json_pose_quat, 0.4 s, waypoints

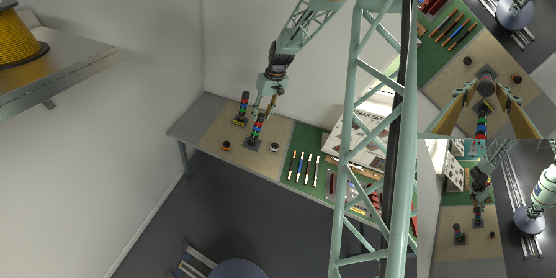R 795 321 257, 0 0 -100, -64 77 0, 60. Camera 47 247 873, 56 31 -77, 48 -87 0
{"arm": {"position": [0.795, 0.321, 0.257], "rotation": [0.001, -0.339, 0.941, -0.002], "gripper": 0.060}}

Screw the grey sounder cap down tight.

{"arm": {"position": [0.796, 0.320, 0.259], "rotation": [-0.001, -0.615, 0.789, -0.001]}}
